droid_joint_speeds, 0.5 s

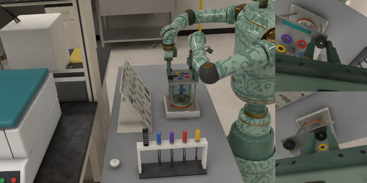R joints 87 29 -88 94 -131 108 38, 482 -118 248, 0 0 -100, -13 -99 0, 29. L joints 77 13 -81 110 119 -125 -32, 353 -2 247, 0 0 -100, -18 98 0, 29. Torso joints 400. Base. Camera 616 1402 982, 3 -87 -50, -100 0 -6

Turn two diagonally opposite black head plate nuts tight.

[-0.20, -0.02, 0.28, 0.00, -0.33, 0.30, 1.89, 0.81, -0.27, -0.05, 0.26, 0.02, 0.12, -0.48, -1.83, 0.81, -0.001, 0.000, 0.000, 0.000]
